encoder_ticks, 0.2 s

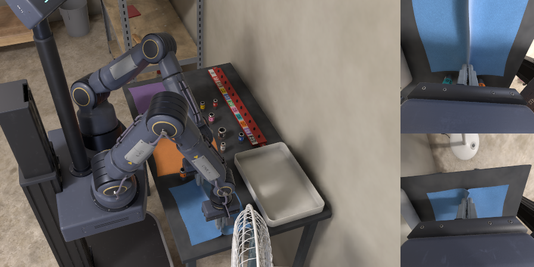R joints 3 27 -25 120 -16 27 79, 357 -344 33, 0 0 -100, -100 1 0, 2. L joints -39 63 13 91 -35 48 -15, 355 -151 32, 0 0 -100, -100 0 0, 2. Torso joints 504. Base. Camera 44 -1061 1225, 23 67 -70, 94 -33 0
2087,2359,1767,3409,1865,2360,2951,2,1600,2764,2195,3081,1652,2593,1878,2,504,0,0,2048

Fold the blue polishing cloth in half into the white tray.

2069,2326,1760,3407,1861,2397,2954,0,1600,2741,2204,3080,1662,2617,1871,0,504,0,0,2048
